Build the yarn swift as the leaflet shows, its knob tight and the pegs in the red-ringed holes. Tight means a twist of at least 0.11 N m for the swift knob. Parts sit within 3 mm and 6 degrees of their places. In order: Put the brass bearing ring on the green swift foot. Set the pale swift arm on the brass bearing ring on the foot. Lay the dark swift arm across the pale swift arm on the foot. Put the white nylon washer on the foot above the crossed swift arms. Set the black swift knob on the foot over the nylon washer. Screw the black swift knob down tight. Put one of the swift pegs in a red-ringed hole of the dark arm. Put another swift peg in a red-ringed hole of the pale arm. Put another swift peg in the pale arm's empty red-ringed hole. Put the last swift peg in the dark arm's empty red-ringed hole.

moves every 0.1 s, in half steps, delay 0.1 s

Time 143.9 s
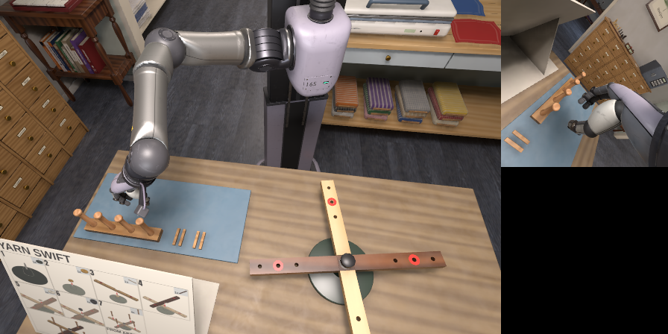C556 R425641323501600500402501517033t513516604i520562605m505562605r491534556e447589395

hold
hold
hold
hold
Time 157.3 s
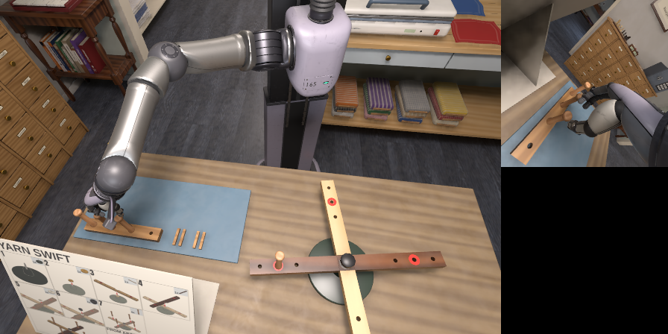C556 R406652321500600499401500516033t513516605i520562605m505562605r491534555e447595391

R502500501
hold
hold
R504514501502500501500
R504532501
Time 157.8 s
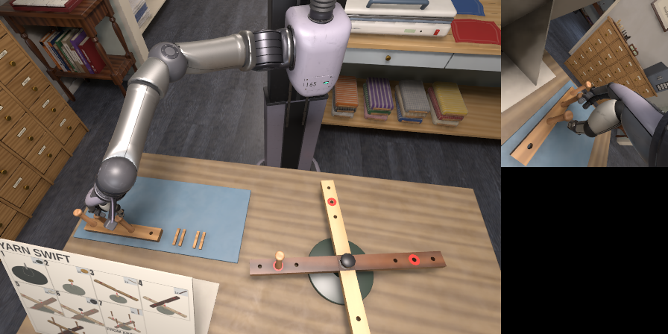C556 R406652321500600499401500516033t513516605i520562605m505562605r491534555e447595391

R504552501
R502562501
R502564501
R502560501
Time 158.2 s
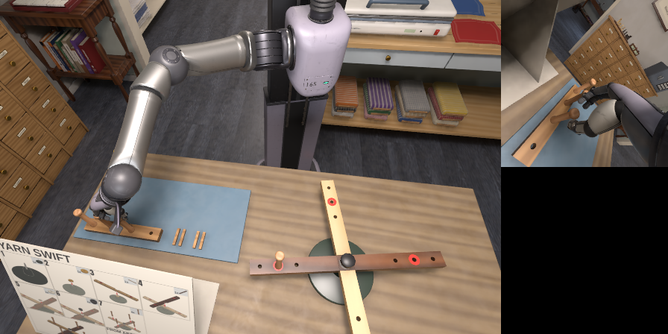C556 R406659321500600500401500516033t513516605i520562605m505562605r491534555e448597389

R503550502
R503536502
R503522502
hold
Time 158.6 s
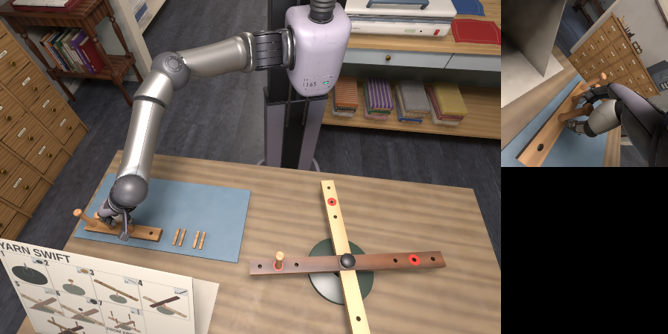C556 R406667321500600500401500516033t513516605i520562605m505562605r491534555e448599387

hold
Rt500505500i500496500m500496500
Rt500506500m500495500
Rt500506500i500495500
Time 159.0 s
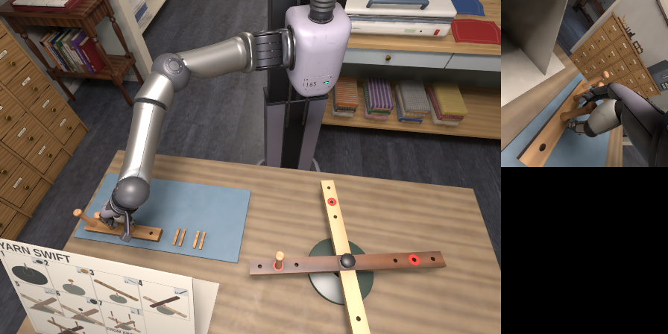C556 R406669321500600500401500516032t513517605i520561605m505561605r491534555e449600387

Rt500505500i500496500m500495500
Rt500505500i500496500m500495500
Rt500504500i500496500m500495500
Rt500505500i500496500m500495500
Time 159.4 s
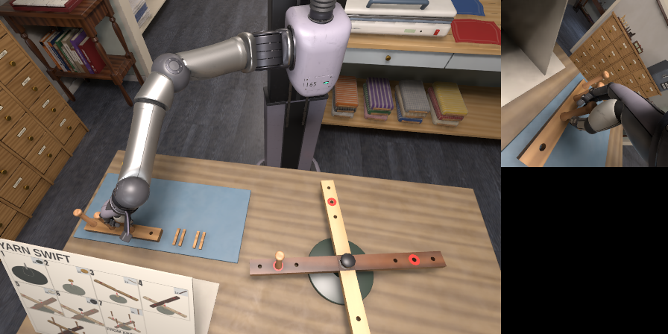C556 R406669321500600500401500516019t513524605i520556605m505555605r491534555e449600387

Rt500505500i500495500m500495500
Rt500505500i500495500m500495500
Rt500502500i500495500m500499500
Rt499500499i499495500m500500499
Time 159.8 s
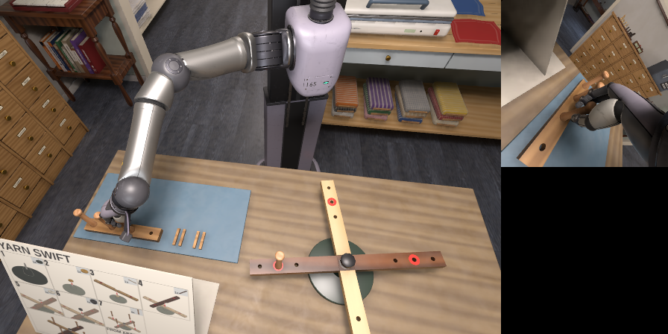C556 R406669321500600500401500516009t513528605i520550605m505550606r491534555e449600387

Rt500505499i499499500m500498499
Ri499501499m500497499r500500499
hold
Rr500500498
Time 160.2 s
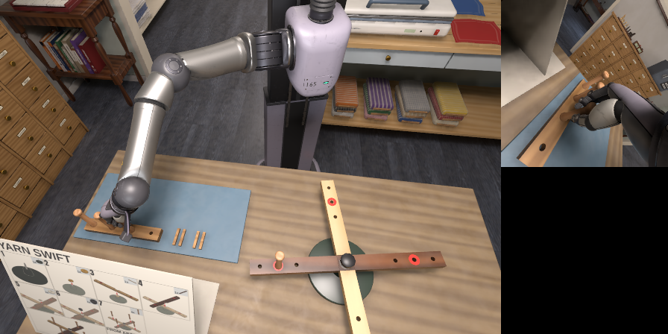C556 R406669321500600500401500516008t513529605i520549606m505550605r491534555e449600387

hold
Rt500503499i500498500
hold
hold
R502478501
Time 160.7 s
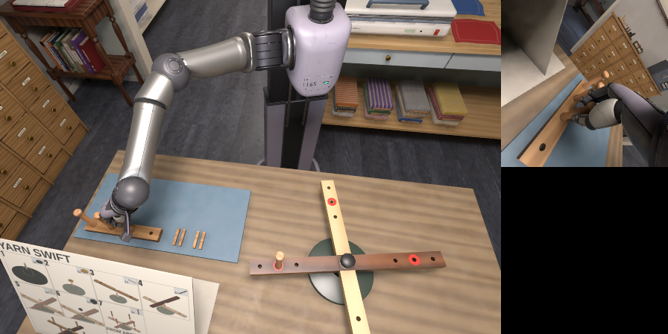C556 R406669321500600500401500516009t513529605i520550605m505550606r491534553e449600387

R502458501
R502428501
R506410502e494474520
R533402505500496500500e488470528
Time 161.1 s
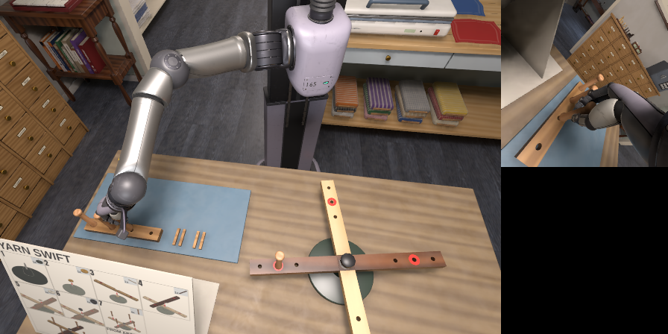C556 R406663321500600500401500516009t513529605i520549605m505550606r491534553e448598388

R565406508500492500500e486468539
R604430510500488500500e485474540
R632454515500484500500
R649476516500482500500
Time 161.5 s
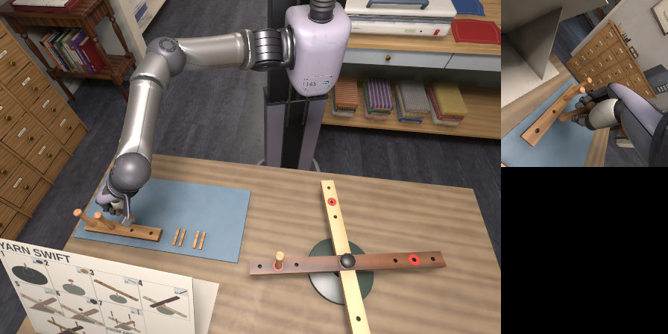C556 R416650322500600500401500512009t513529605i520549605m505550606r491534553e446593393

R656486516502480501500
R657490517503480499500e505482503
R659492518503480499500
R659492518501480498500
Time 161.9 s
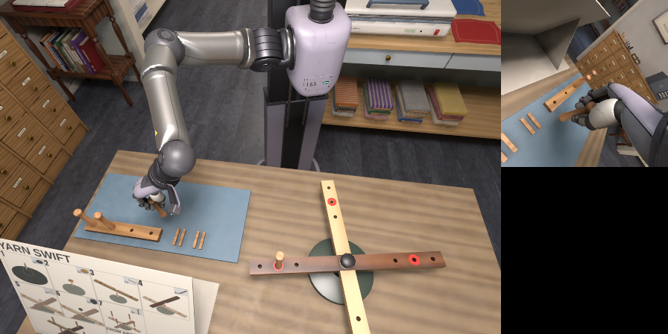C556 R439647324499600500400499502009t513529605i520549605m505550606r491534553e446590397

R659494518501478498500
R660494517501478498500
R660494517501478498500e544462460
R660494517501480498500e553462454
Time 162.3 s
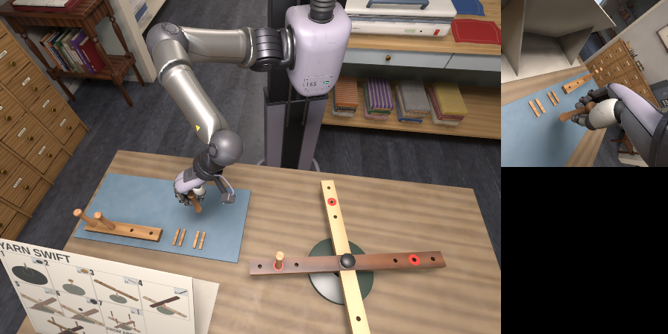C556 R462646326499600500400499491009t513529605i520549605m505550606r491534553e450585394

R659494518501480498500e560464451
R659492518501480498500e569462448
R659492518501480498500e577464446
R659492518501478498500e587466446
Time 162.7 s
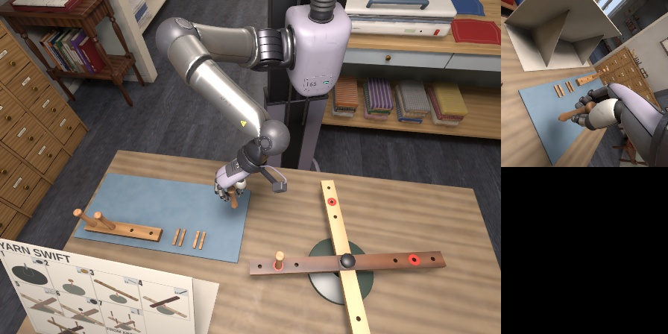C556 R486645328499600500402499480009t513529605i520549605m505550606r491534553e458579386

R659494518500478500500e594470447
R659494518500478500500e600474449
R659494518501480498500e605478452
R660492517501480498500e611484457
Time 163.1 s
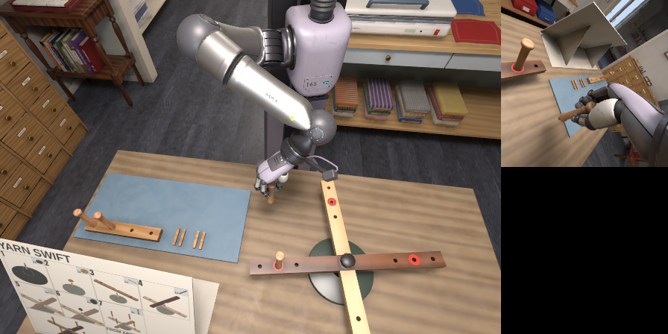C556 R510644331499600500405499469009t513529605i520549605m505550606r491534553e472574378

R659492518501480498500e615488462
R659492518501480498500e616494467
R652494518500480500500e614500474
R630510515498482499500
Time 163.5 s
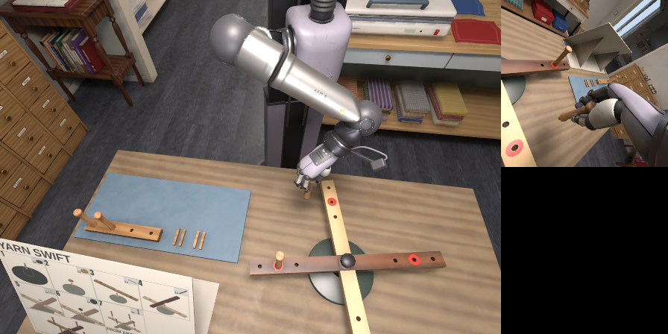C556 R533643333499600500409500460009t513529605i520549605m505550606r491534553e489572372

R602528513498486499500
R565540508
R534540506
R513530502501498498500
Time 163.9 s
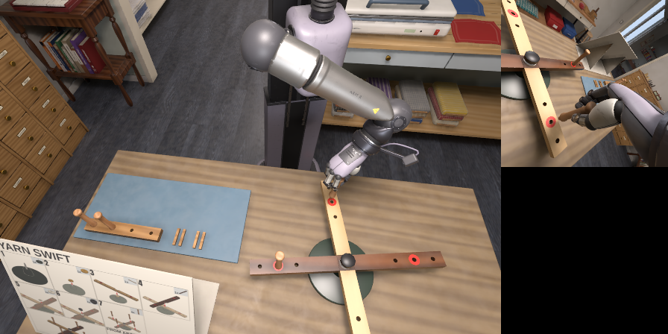C556 R549648334499600500412499453009t513529605i520549605m505550606r491534553e505574368

hold
R502506501
hold
hold
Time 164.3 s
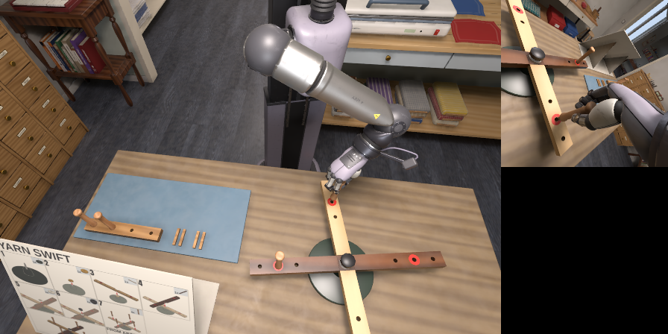C556 R550650334500600501412500453009t513529605i520549605m505550606r491534553e506575367

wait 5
R501506503497500501500
R502516504494500501500
R502524504
R503528502e507516490
R503526502
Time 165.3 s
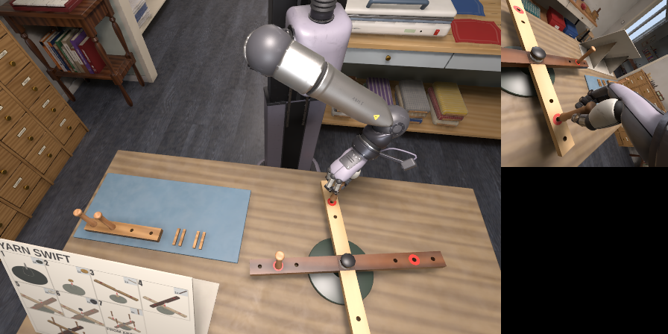C556 R550652335500600499412499453009t513529605i520549605m505550606r491534553e506575367

R502524501
R501518503
R501510503
hold
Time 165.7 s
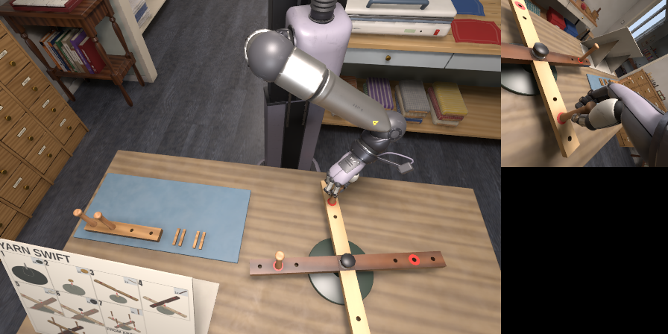C556 R550656335500600498412499453009t513529605i520549605m505550606r491534553e507578366

hold
hold
hold
R486498500
R471498497
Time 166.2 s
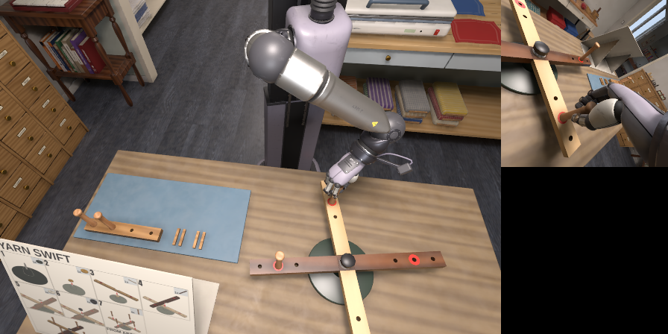C556 R550656335500600498412499453009t513529605i520549605m505550606r491534553e507578366

R456498494
R446498490
R437498486e446498505
R430498479e438500506
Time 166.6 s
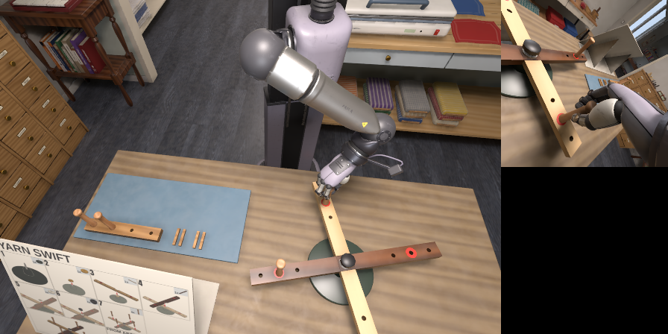C556 R543656334500600498412499453009t513529605i520549605m505550606r491534553e503577366

R423498472e432502507
R415500462e433502510
R414500452e437504511
R415500443e443508510
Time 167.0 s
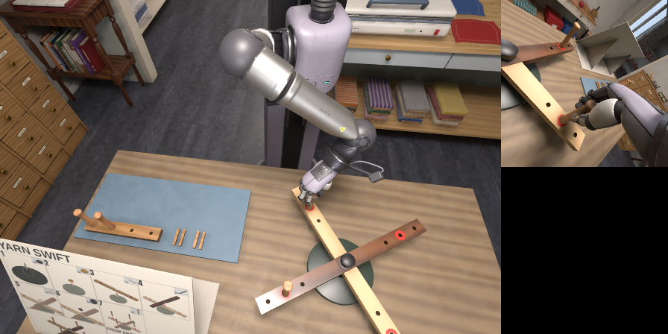C556 R532656329500600498412499453009t513529605i520549605m505550606r491534553e493577367

R424498434e452512506
R428498427e462516503
R437498421e475518498
R446498420e485520494
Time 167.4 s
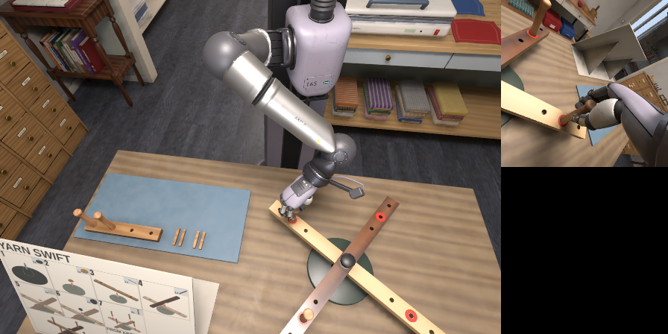C556 R520656319500600499412499453009t513529605i520549605m505550606r491534553e485578369

R456498422e497520491
R467498427e503522488
R477498434
R484498441
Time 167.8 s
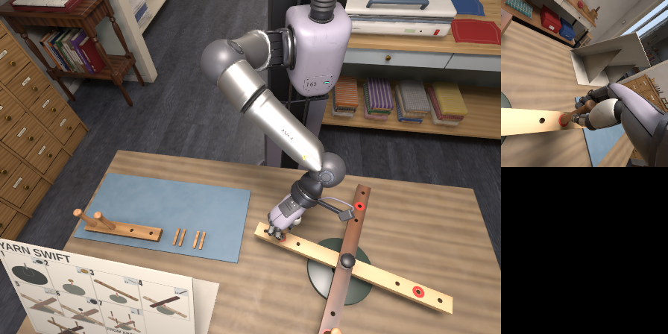C556 R513656307500600499412499453009t513529605i520549605m505550606r491534553e484581367

R489498452
R492498461
R495498475
hold
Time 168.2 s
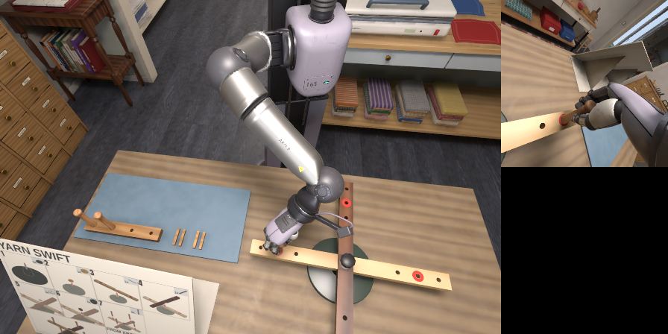C556 R511656299500600499412499453009t513529605i520549605m505550606r491534553e486584365

hold
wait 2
Rt501503499m500498500
Rt500501500i500499500m500499500
Rt500499500i500501500m500501500
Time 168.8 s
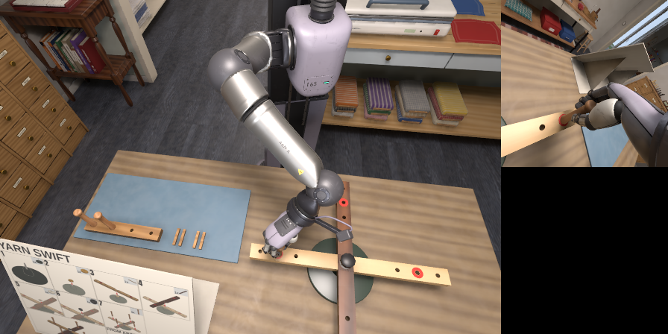C556 R510656298500600498412499453009t513529605i520549605m505550606r491534553e487585365

Rt500498500i500502500m500502500
Rt500497500i500504500m500504500
Rt500496500i500505500m500505500
Rt500489499i500512500m500511499r500500501
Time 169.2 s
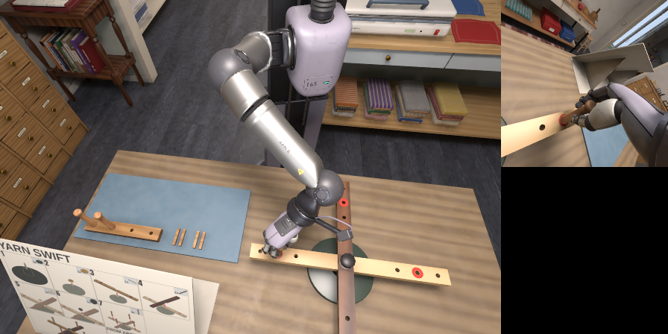C556 R510656298500600498412499453013t513526605i520551605m505552606r491534553e487585365

Ri500509500m500509499r500500502
Rm500506500
Rt500498500
hold
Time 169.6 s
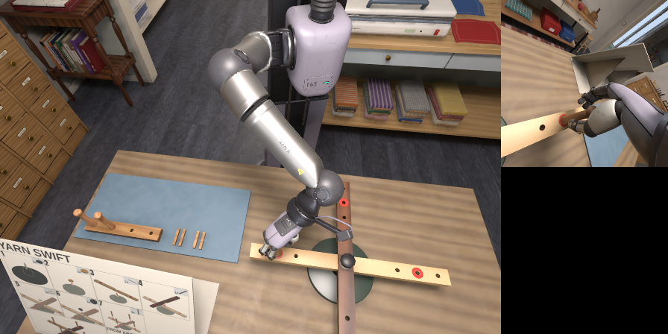C556 R510656298500600498412499453033t513517604i520561605m506562605r491534555e487585365

hold
R502472501
R502442501502500501500
R496404502503500499500e489466519
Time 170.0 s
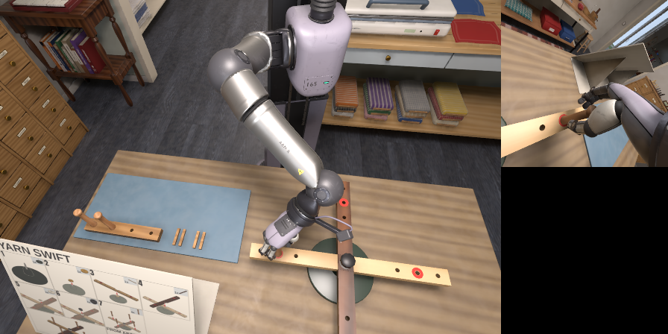C556 R510656298500600498412499453033t513517605i520562605m506563606r491534555e487584365

R484386506503502499500e482460527
R445402514503508499500e457466536
R405434523503514499500e436476541
R372466529501518498500e417490545
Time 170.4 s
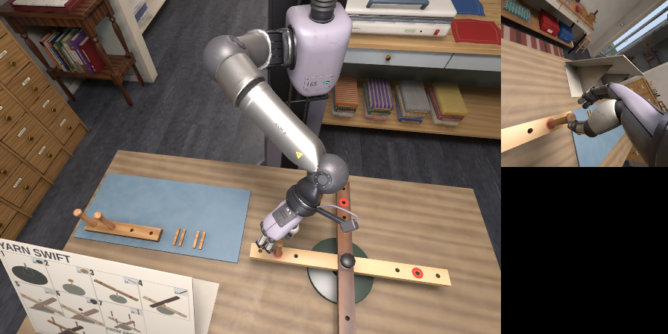C556 R508641298500600499411500454033t513517605i520562605m506563606r491534555e484579369

R357488534500520500500e409500549
R351498535500522500500e409508552
R350502536500522500500e414514553
R350502536502522501500e421518553
